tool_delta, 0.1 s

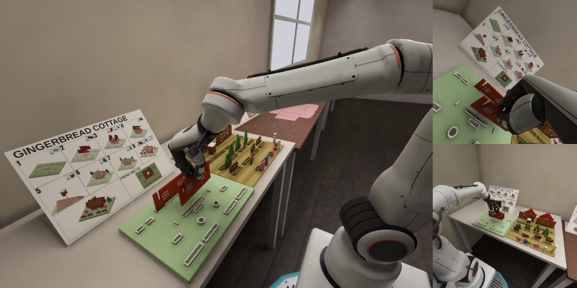R -88 357 502, 8 98 19, -83 -4 55, 1, tips 21 54 176, 34 75 178, 9 77 178, -14 61 79, -31 60 72. Base. Camera 482, -2 46 89, 100 5 0

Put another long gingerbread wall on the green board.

R525494510501502499499t502511497i499494498m500495498r500500500l501500500 B500500500
